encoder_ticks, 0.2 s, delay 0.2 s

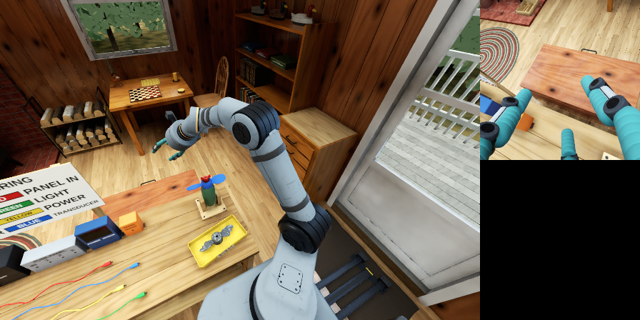R joints 51 -72 32 86 32 24 102, 705 154 405, 57 45 -69, 78 -55 29, 70. Torso joints 868. Camera 14 133 927, 65 -32 -69, -44 -90 0
2630,1229,2416,3028,2407,2321,3211,70,868

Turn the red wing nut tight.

2660,1196,2429,3016,2454,2303,3169,70,868
